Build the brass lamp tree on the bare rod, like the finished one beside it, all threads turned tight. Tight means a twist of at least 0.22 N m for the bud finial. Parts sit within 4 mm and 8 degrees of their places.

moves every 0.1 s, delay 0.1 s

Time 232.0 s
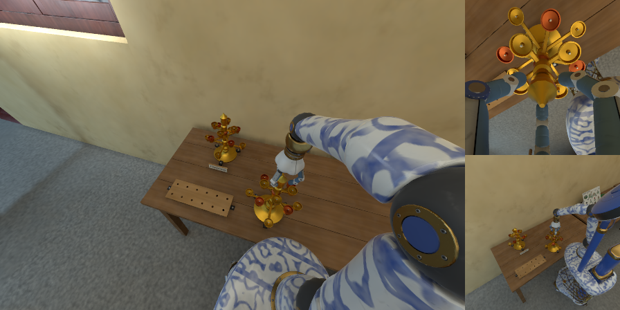C551 R550632329500600500512500401048t500468646i527516647m472516647e547531257

R501501500500486500500i501500500
R501501500500476500500
R500501500500466500500
R500501500500458500500
R500501500500452500500
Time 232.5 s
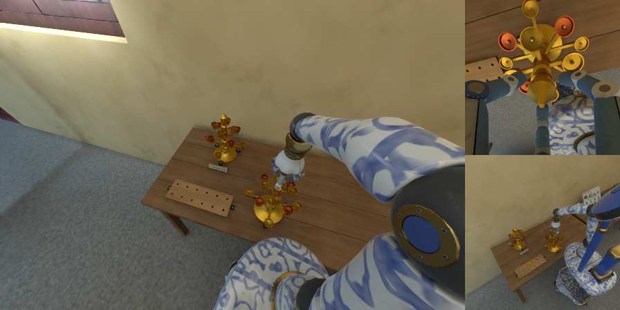C551 R550632329500600500553500415049t500468646i528516647m472516646e547531257

R500501500500448500500
R500501500500447500500
R500501500500446500500
R500501500500446500500
R500501500500446500500
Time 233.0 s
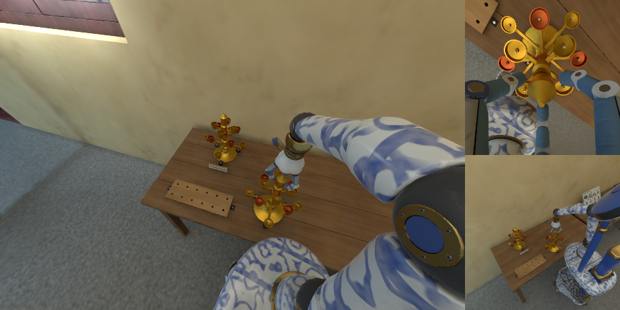C551 R550632329500600500600500498049t500468646i528516647m472516646e547531257

R501501500500446500500
R500501500500446500500
R500501500500447500500
R500501500500447500500
R500502500500446500500
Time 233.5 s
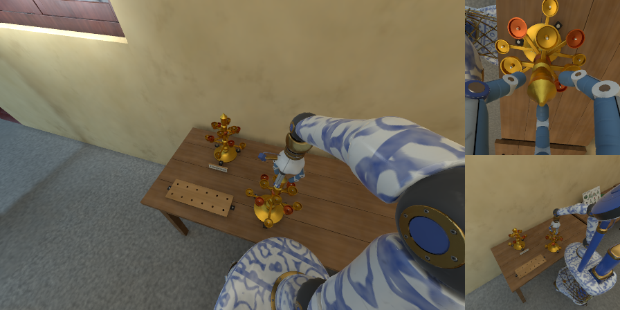C551 R550632329500600500555500584049t500468646i528516647m472516646e548531257

R500502500500445500500
R500501500500446499500
R501501500500446499500
R500501499499446500500
R500501500499446500500
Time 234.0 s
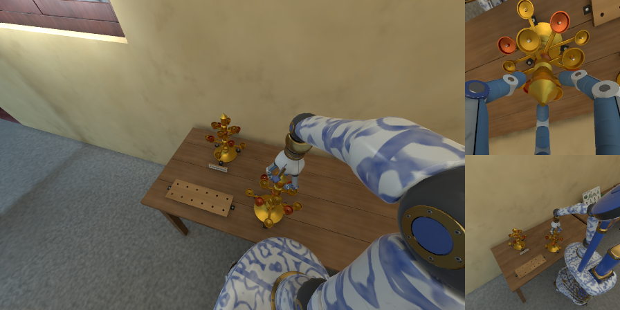C550 R550632329501600500456500590049t500468646i528516647m472516646e548531257

R500501500500446500500
R500501500500446500500
R500501500500447500500
R500501500500446500500
R500501500500446500500
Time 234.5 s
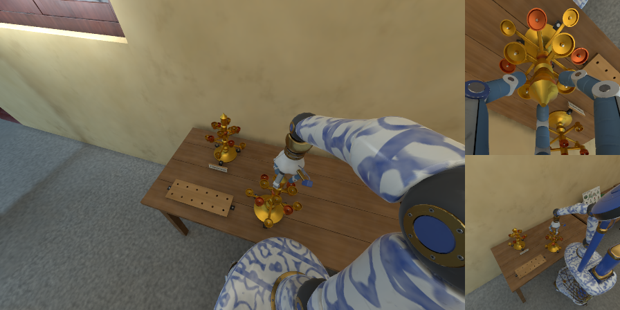C551 R550632329500600500401500511049t500468646i528516647m472516646e549531257

R500501500500445500500
R500501500500446500500
R500501500500447500500
R500501499500452499500
R500501500500458499500
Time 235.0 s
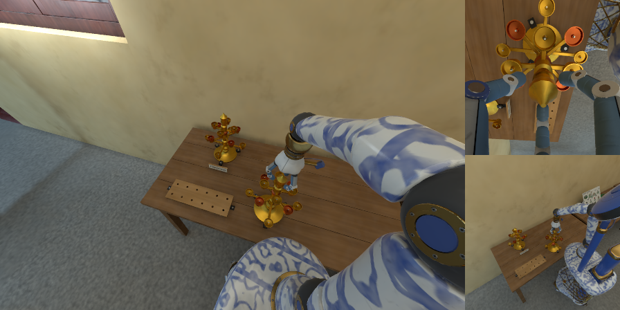C551 R550632329500600500438500422049t500468646i528516647m472516646e549531258

R500501500500467500500
R500501500500477500500
R501501500500488500500
hold
R500501500
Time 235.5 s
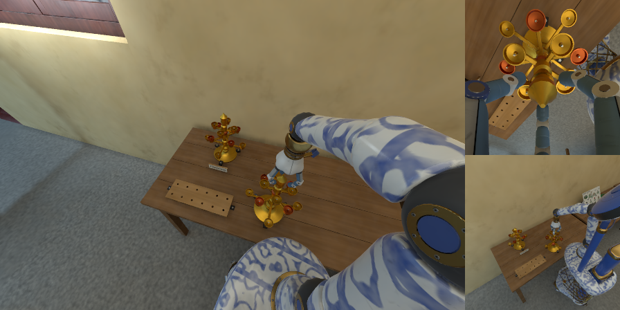C550 R550632329501600500479500402049t500468646i528516647m472516646e550531258

hold
Rt500502500i497499500m502499500
Rt500505500i495498500m503498500
R499502499500501500500i495498500m503498500
R499502499500503500500t500505500i495497500m503498500
R500501500500506500500t500504500i495497500m503498500
